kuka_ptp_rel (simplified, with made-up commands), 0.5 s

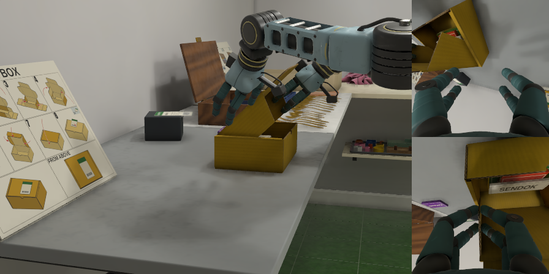R joints 59 40 -73 125 -158 90 169, 512 -102 932, 74 -1 -68, 6 100 4, 0, tips 19 -9 129, 19 6 129, -19 7 128, -19 -8 129. L joints 65 60 -62 102 -90 59 111, 564 184 966, 40 -52 -76, 35 85 -40, 72, tips 18 44 131, 19 -44 131, -19 -44 131, -19 44 131. Torso joints 660. Base. Camera 238 1390 1139, 30 -93 -19, -95 -31 -1

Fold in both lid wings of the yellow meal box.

R: PTP_REL {A1 -0.01, A2 0.04, A3 -0.01, A4 0.18, A5 -0.04, A6 0.12, A7 0.06}
L: PTP_REL {A1 3.38, A2 -24.65, A3 -0.24, A4 -33.27, A5 9.39, A6 6.81, A7 -18.21}
L: GRIP(72.4)
